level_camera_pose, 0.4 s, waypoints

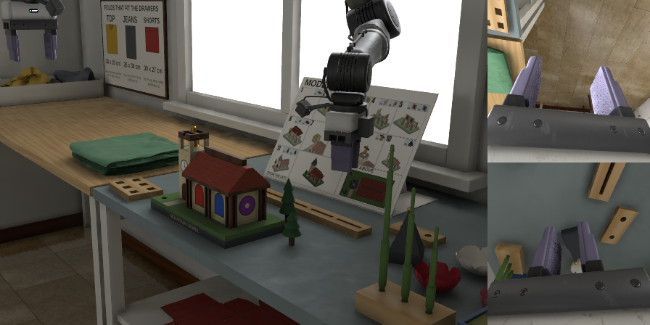R 196 293 1102, 0 100 1, 50 -1 87, 24. L -433 101 1237, 0 100 0, -80 0 -60, 62. Base. Camera 459, 0 26 97, 100 -1 0
R549573525500600501550499587024 L392525559500600500420500440062 B500500500

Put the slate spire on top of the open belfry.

R576582508500600501540499592024
